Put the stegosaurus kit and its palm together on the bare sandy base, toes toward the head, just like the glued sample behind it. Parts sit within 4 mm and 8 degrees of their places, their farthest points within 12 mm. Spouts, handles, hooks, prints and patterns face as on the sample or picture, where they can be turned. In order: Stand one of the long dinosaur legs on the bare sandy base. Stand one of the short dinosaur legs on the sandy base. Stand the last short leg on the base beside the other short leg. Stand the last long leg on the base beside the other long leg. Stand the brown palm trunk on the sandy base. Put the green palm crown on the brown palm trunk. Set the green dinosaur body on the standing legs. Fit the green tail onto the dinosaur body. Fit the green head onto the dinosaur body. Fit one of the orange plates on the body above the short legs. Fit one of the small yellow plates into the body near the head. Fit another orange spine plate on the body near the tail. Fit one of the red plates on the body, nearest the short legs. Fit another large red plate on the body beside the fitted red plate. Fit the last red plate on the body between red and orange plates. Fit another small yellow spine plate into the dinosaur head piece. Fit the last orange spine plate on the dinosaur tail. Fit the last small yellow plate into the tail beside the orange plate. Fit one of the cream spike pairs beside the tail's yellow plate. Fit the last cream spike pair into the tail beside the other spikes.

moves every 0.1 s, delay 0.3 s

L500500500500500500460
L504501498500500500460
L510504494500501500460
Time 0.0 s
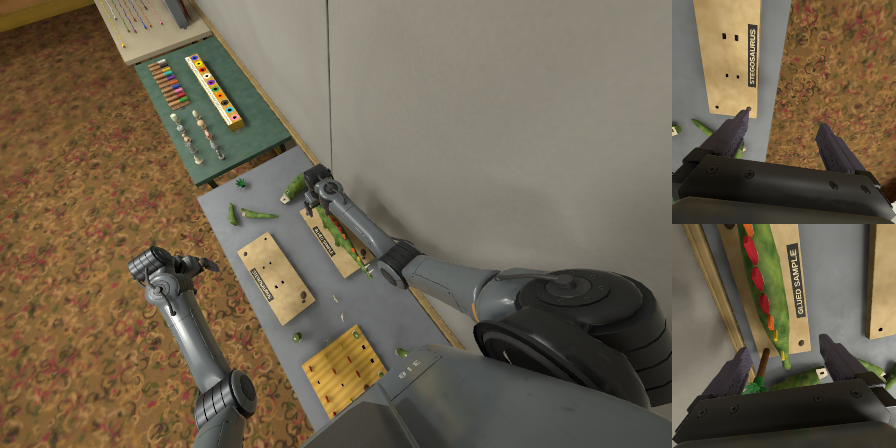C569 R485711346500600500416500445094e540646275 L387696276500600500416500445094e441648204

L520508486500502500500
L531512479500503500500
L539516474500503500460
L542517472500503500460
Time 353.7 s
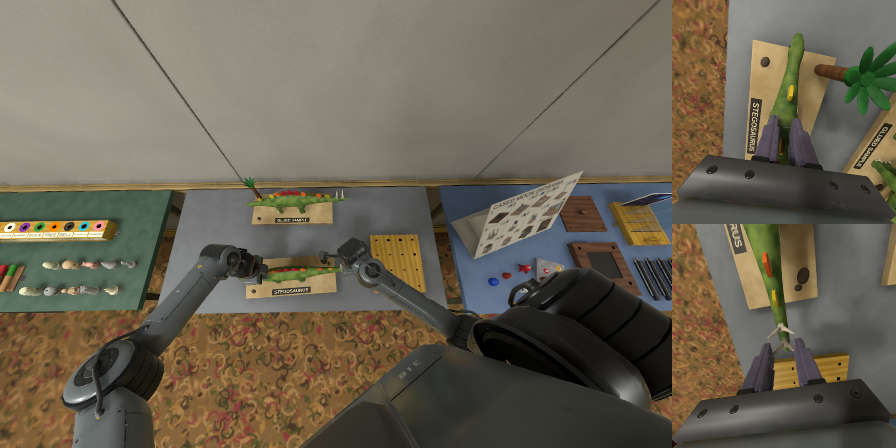C569 R509714290498600500493500600031e580650233 L428721284501600502493498600018e408610224

R503507495
R503505496500500500510
R503503497
R502501497
hold
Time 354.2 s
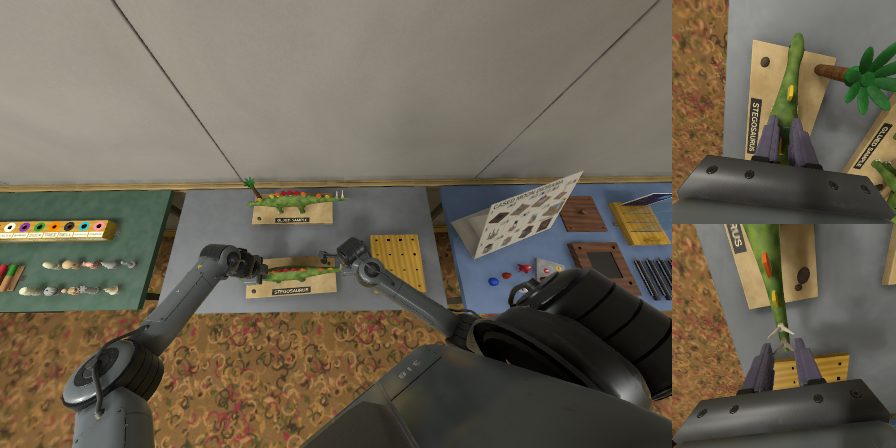C569 R509714290499600499493501600031e580650233 L428721284501600502493498600018e408610224

R502500498
R502494498
R502489498
R503490498500500499500
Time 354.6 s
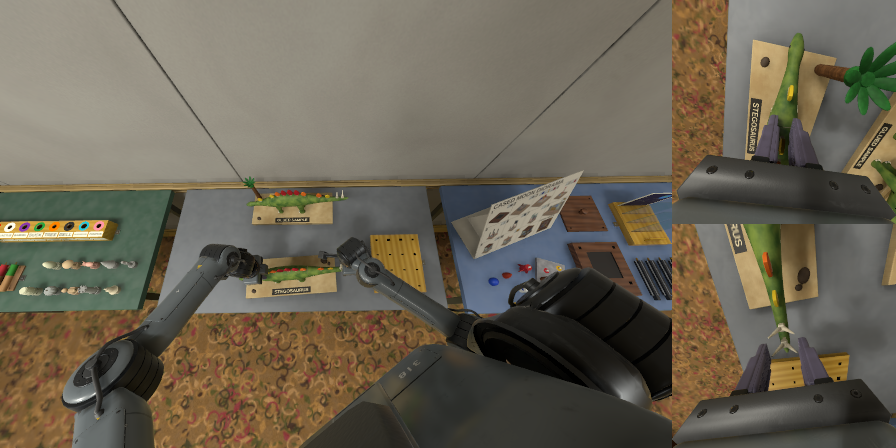C569 R510714288499600499492500600041e581650232 L429721282501600502492498600018e410610222

R503492498
R503496498500500499500
hold
hold
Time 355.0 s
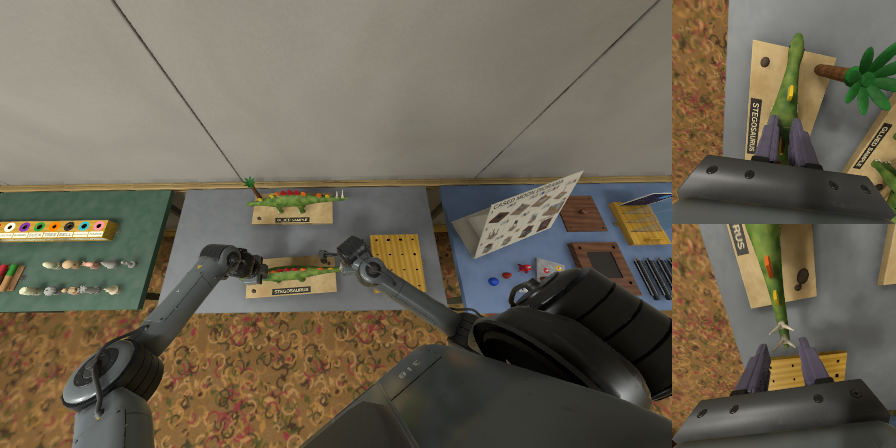C569 R510710288499600500492500600041e583649233 L429721282501600502492498600018e410610222

R502501497500500500481
hold
hold
hold
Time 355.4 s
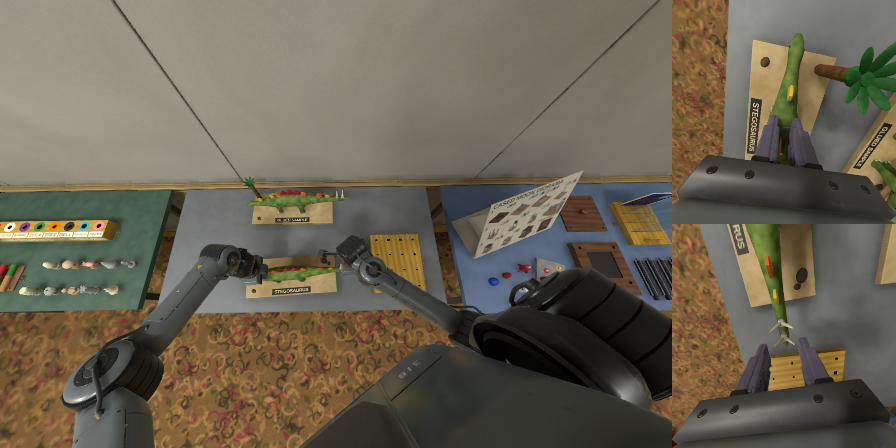C569 R510709288500600500493500600041e583649234 L429721282501600502492498600018e410610222

hold
hold
hold
hold
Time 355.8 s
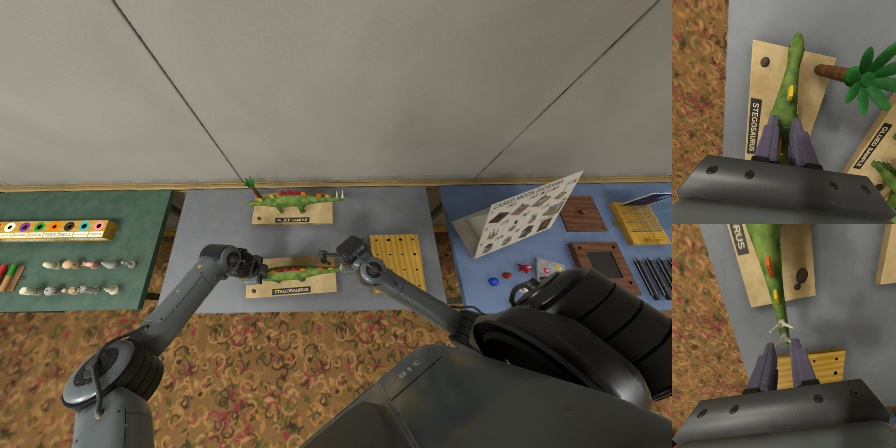C569 R510709288500600500492500600022e583649234 L429721282501600502492498600018e410610222

R502503498
R503505498
R503507498
R503507497
R503506497
R503505497
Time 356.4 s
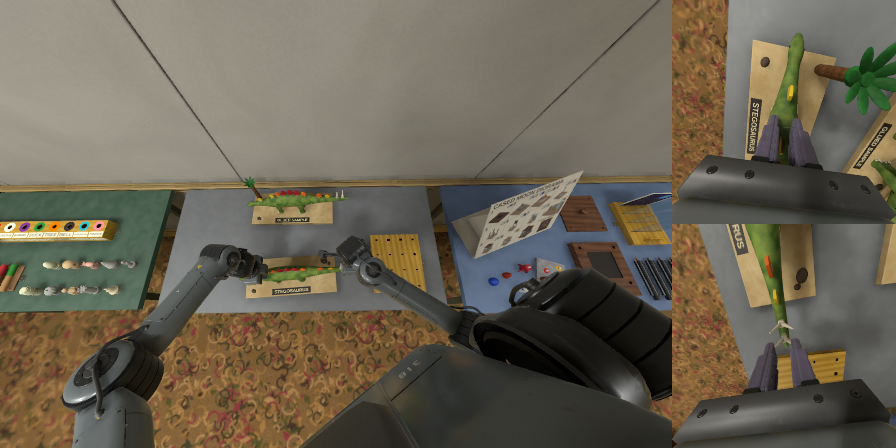C569 R510710288500600500493500600022e583649234 L429721282501600502492498600018e410610222

R504509496
R505512495
R505513495
hold
R505510495
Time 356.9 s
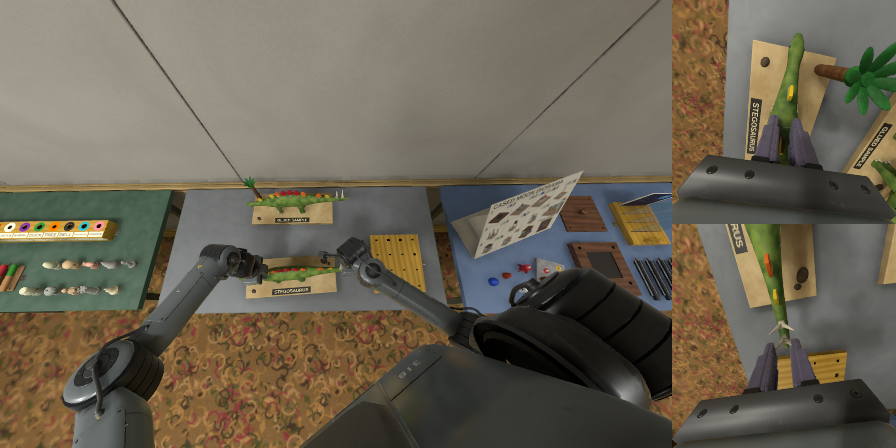C569 R509712290499600500493500600022e582650234 L428721284501600502493498600018e408610224

hold
hold
R505512495
R505514495
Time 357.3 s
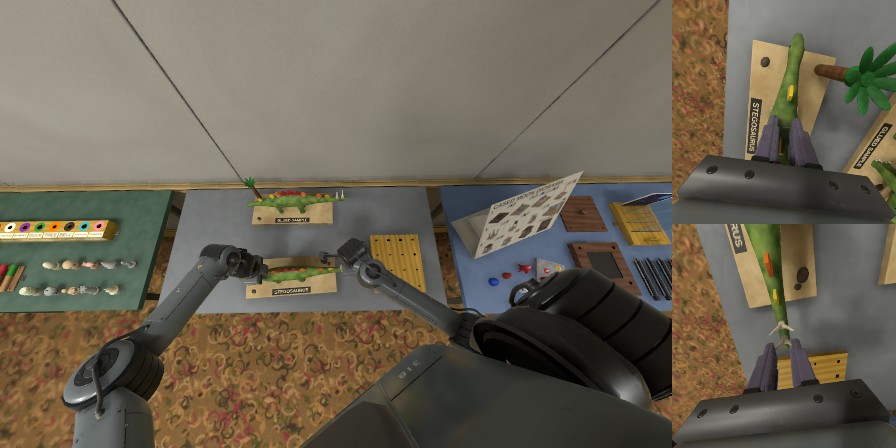C569 R511712288499600501493499600022e583649233 L429721282501600502492498600018e410610222

hold
hold
R506514495
R507515494
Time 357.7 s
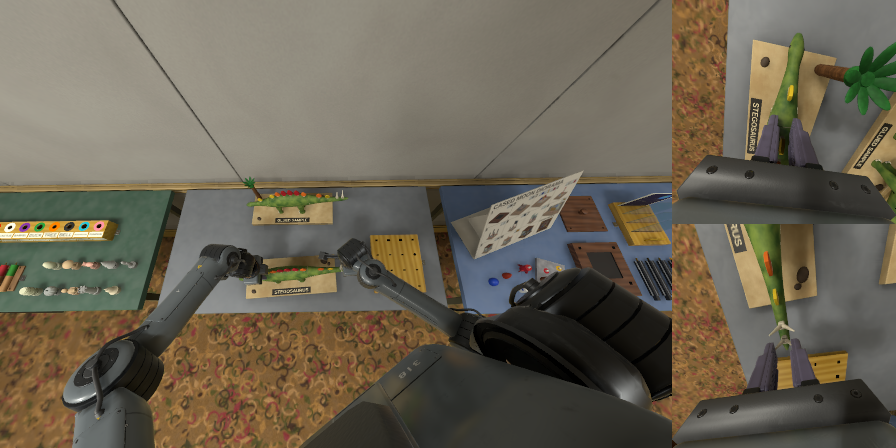C569 R511713288499600501493499600022e583649233 L429721282501600502492498600018e410610222

R507515494
hold
hold
R505510495
R504507496500500499500
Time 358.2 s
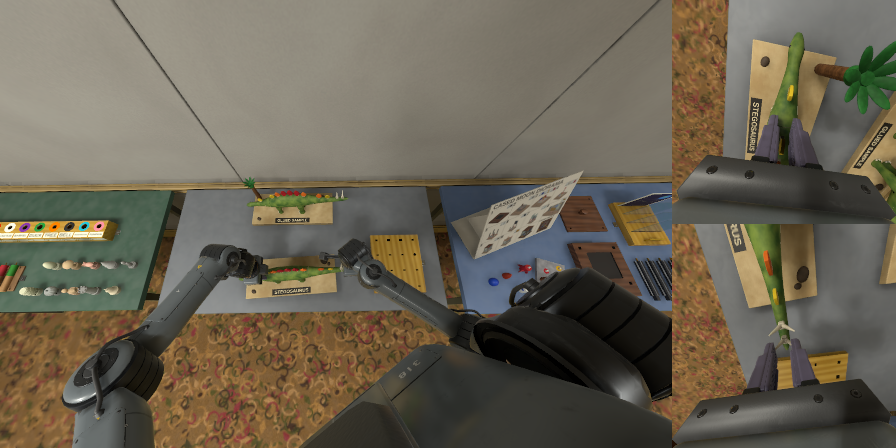C569 R511713288499600501493499600022e583649232 L429721282501600502493498600018e410610222

R504504497
R503501498499500500500
R503498498
R502495498
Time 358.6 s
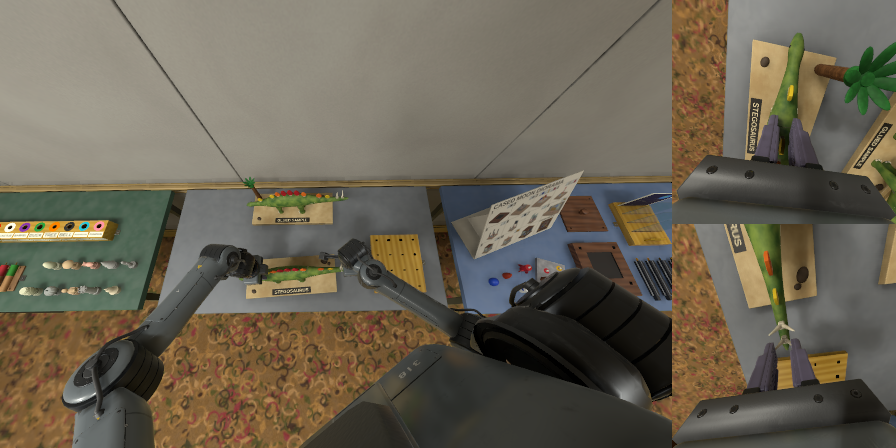C569 R511713288499600501493499600022e584649232 L429721282501600502493498600018e410610222

R501491498500500499500
R497488498500500498478
R486491497
R474495496
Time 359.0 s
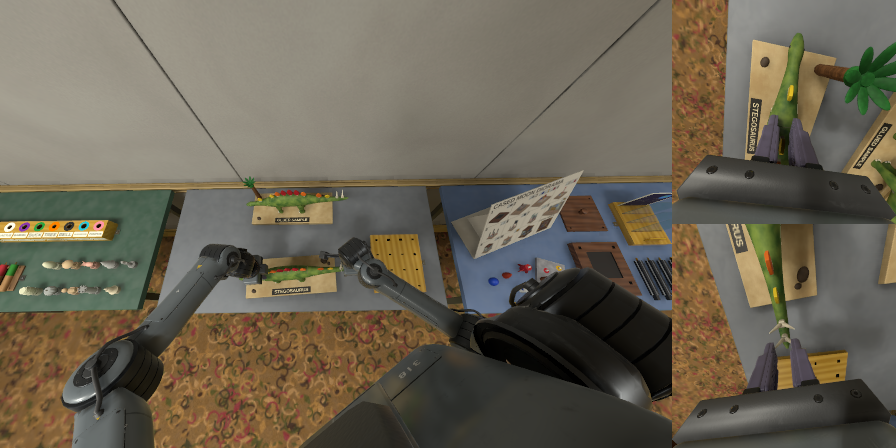C569 R510710289499600500493499600022e582648233 L428720284501600502493498600018e408609224

R465499495499500500500
R460500496
R458501495
R460502495
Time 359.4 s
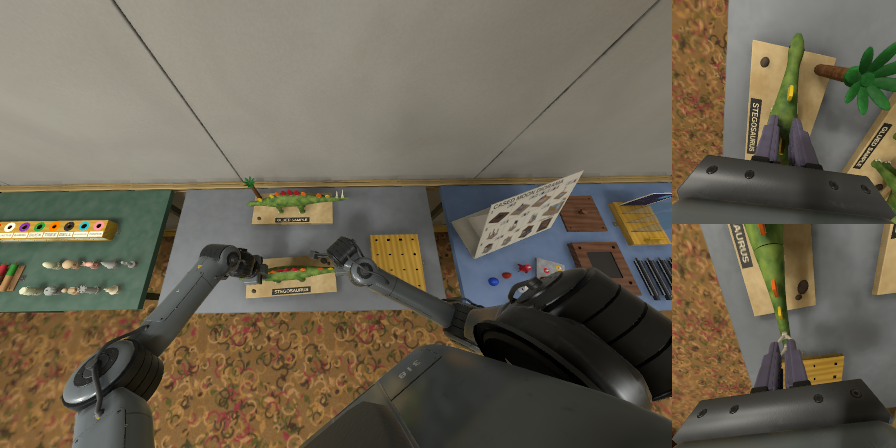C569 R501708289500600501493499600003e579651240 L428721284501600502493498600018e408610224

R466505495
R474510496
R486517497
R496520497
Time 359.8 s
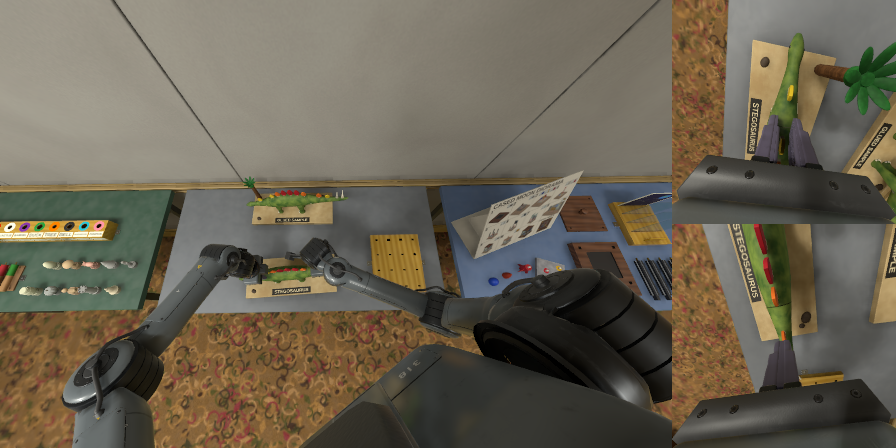C569 R483708286500600500493500600000e566651247 L429721282501600502493498600018e410610222

R501517498
R502512498
R502508498
R502505497
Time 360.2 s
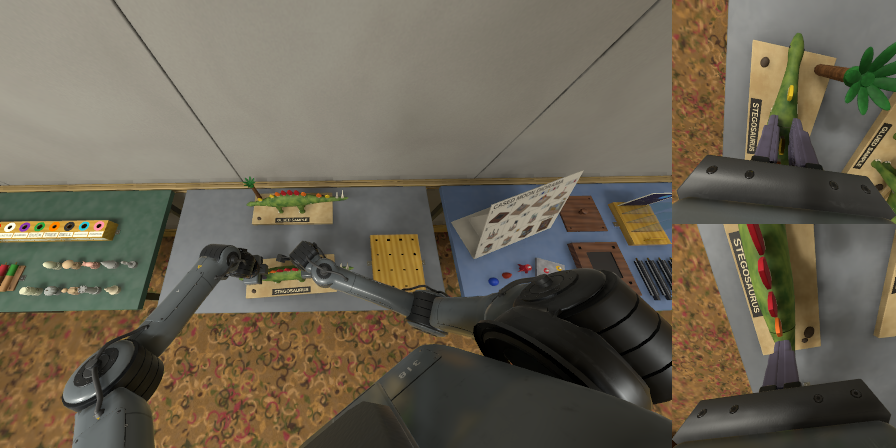C569 R477715286500600500493500600000e558651247 L429721282501600502493498600018e410610222

hold
hold
hold
R503504498
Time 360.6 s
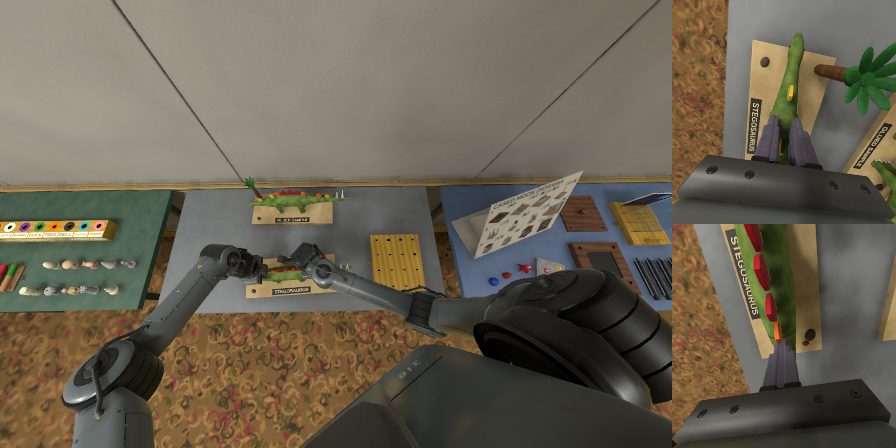C569 R477717286500600500493500600000e557651246 L429721282501600502493498600018e410610222

R504506497
R506507496
R507508496
R507509496
hold
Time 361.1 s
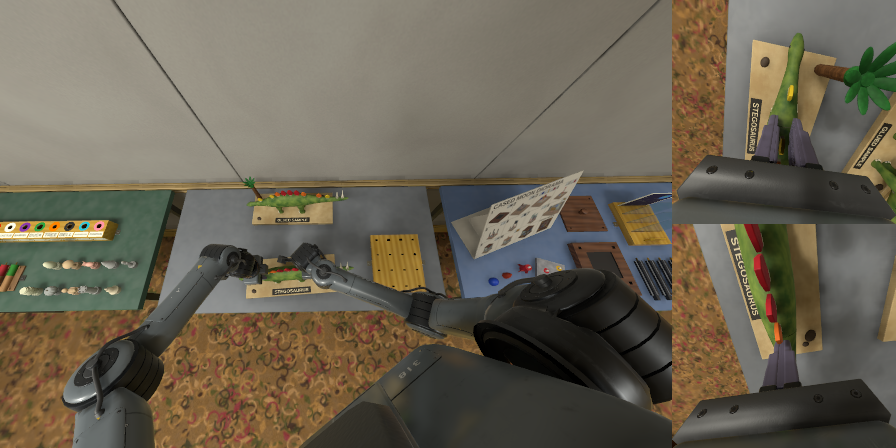C569 R477718286499600500493500600000e558651246 L429721282501600502493498600018e410610222

hold
R506506496 L501513492498500501500
R505504497 L501508495499500501500
R504501498 L501503498499500501500
R503499498 L501499500
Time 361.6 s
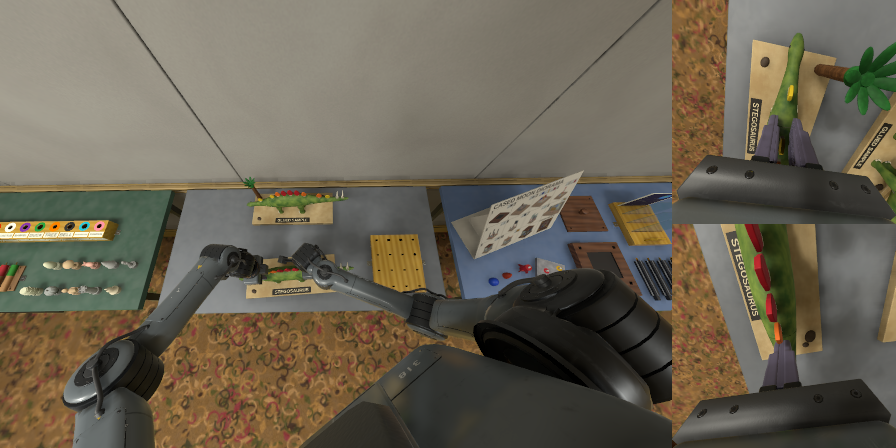C569 R477718286498600500493499600000e558651245 L429721282501600502493498600018e410610222

R501495499 L501494500
R500490500 L500489501
R499483501 L498483501
R500478502500500500540 L499477499499500501540
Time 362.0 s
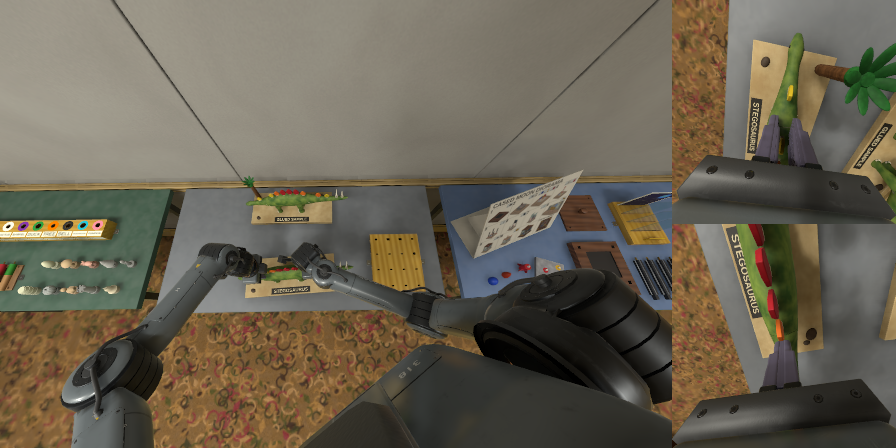C569 R477716287500600500493500600000e557650247 L428719284501600501493499600017e408609224

R501479506501501500540 L498475497499500501540
R502483510502501501540 L496477495499500501540
R504491516504501502540 L491483491499500501540
R506498522505501503540 L487488487499500500540e486489489
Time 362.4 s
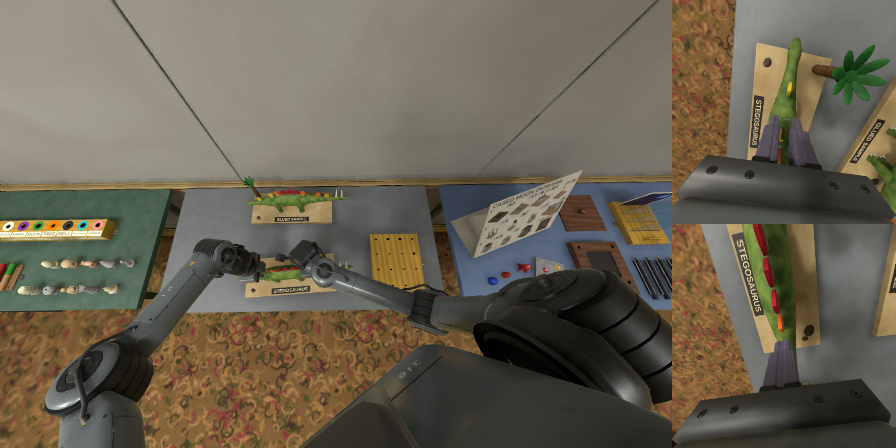C569 R477709287500600500493500600000e558650249 L428712284500600501493499600017e405605224

R506502526505501503540 L485493484500500499540
R506503527506501504540 L483495482500500500531
R506503527507501504540 L484496482
R507503527506501503530 L484495482
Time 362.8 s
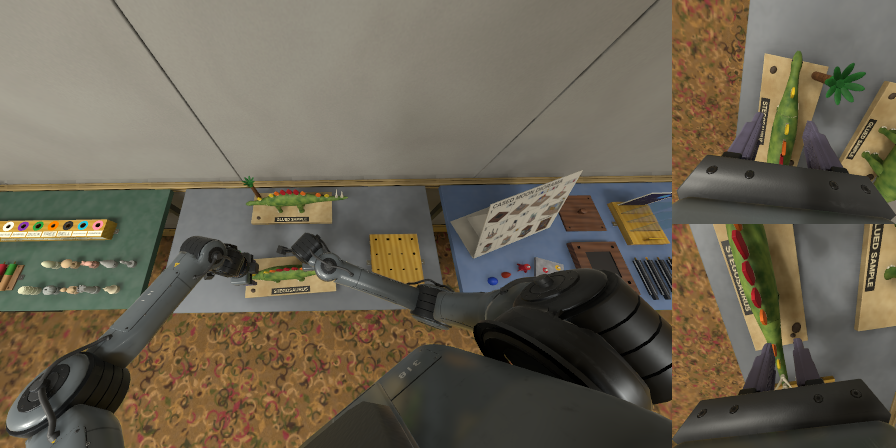C569 R478704294497600506495494600035e561650252 L424703280499600500493500600063e400600220

R506501527506501504500 L483494482
R506500526506501504500e508499502 L484493483
R507500526506502503500 L485493483
R506500528506502504500 L485492483
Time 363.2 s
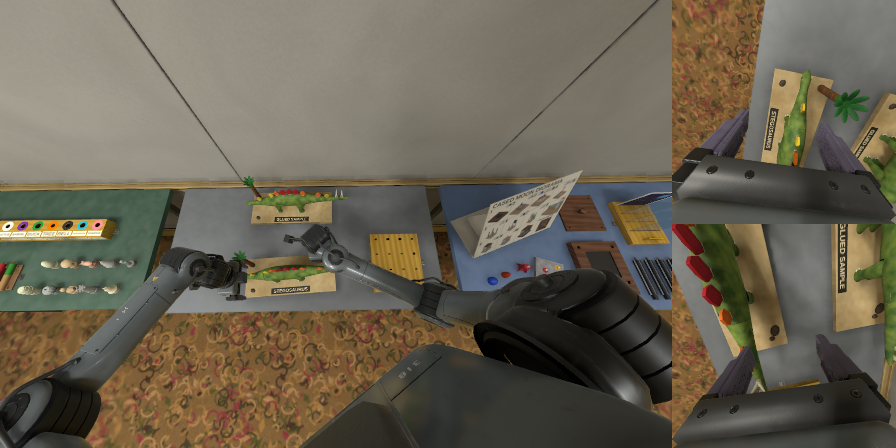C569 R481705306492599515497485599092e563650253 L417701272499600500493500600094e393598212

R505500526506501504500 L484492482
R506500524506501504500 L484492482
R506499525505501504500 L485492484
R505499523505501503500 L486493485
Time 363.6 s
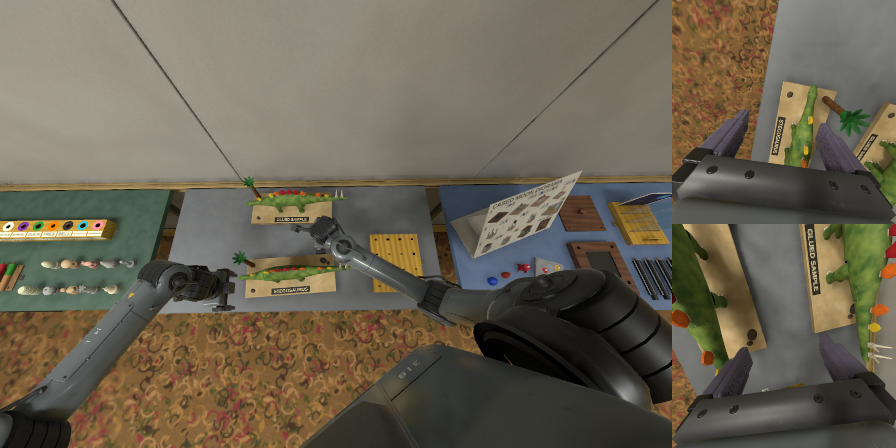C569 R484706319487596524501476597094e565651254 L409699265499600500493500600094e388596204

R504500519505501503500 L488494487
R504500516504501502500 L491495489
R503500510 L494497493
R501499507501500501500 L496499496
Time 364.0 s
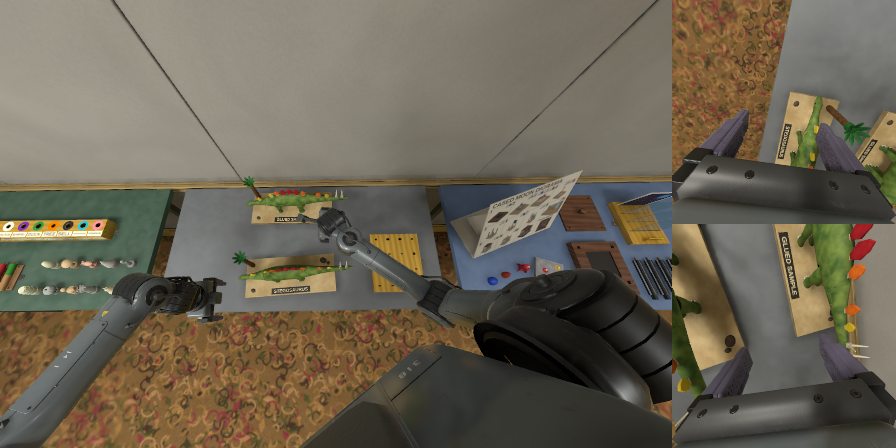C569 R486706329482593531503469595094e566651254 L403695258499600500493500600094e385593195

hold
L500500499
hold
hold
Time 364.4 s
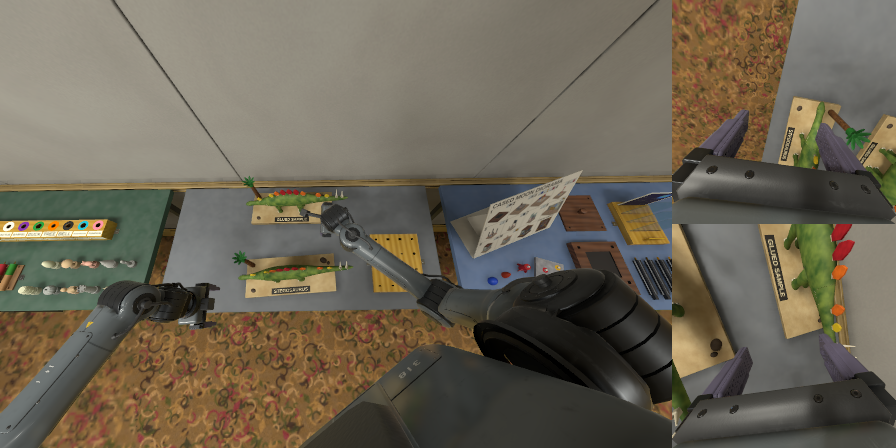C569 R487706334480591535505465594094e565651255 L400693255499600500493500600094e384591191

hold
hold
R500500501
R499500502
R498500502
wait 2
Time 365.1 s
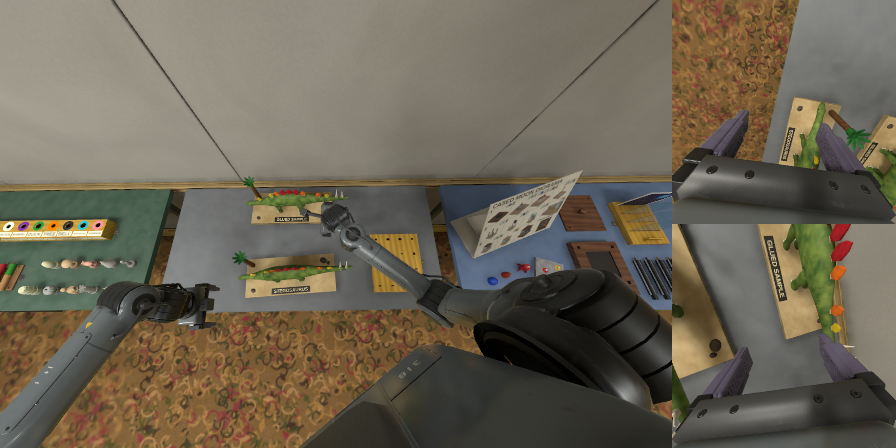C569 R487706335480591535505465594094e565651255 L400693254499600500493500600094e383591191

hold
hold
hold
hold
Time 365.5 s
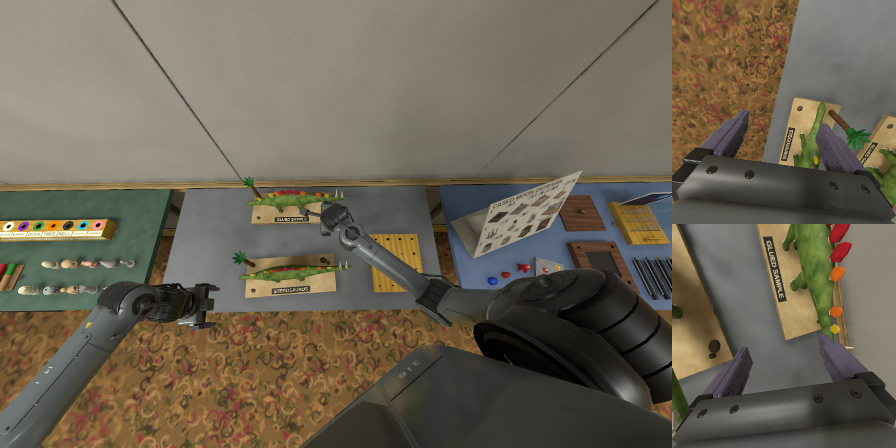C569 R487706335480591535505465594094e565651255 L400693254499600500493500600094e383591191

hold
hold
hold
hold
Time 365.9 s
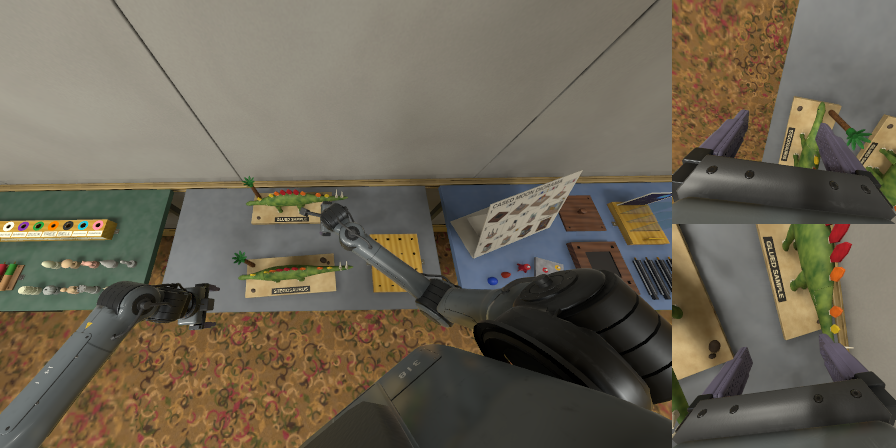C569 R487706335480591535505465594094e565651255 L400693254499600500493500600094e383591191

hold
hold
hold
hold
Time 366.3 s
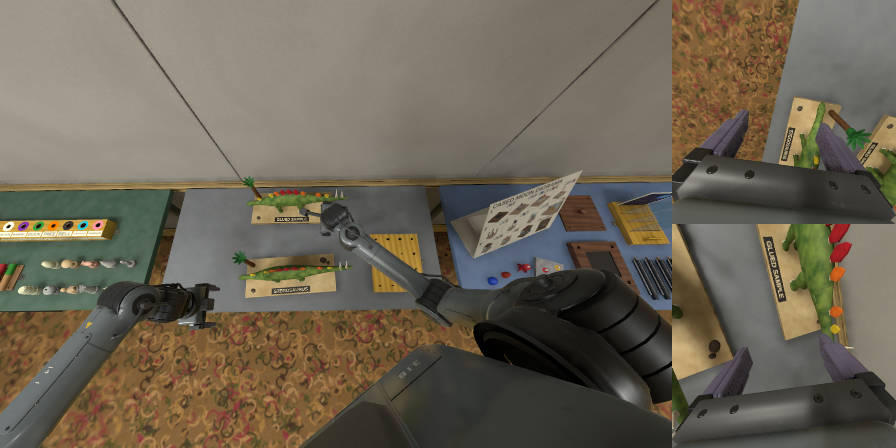C569 R487706335480591535505465594094e565651255 L400693254499600500493500600094e383591191

done
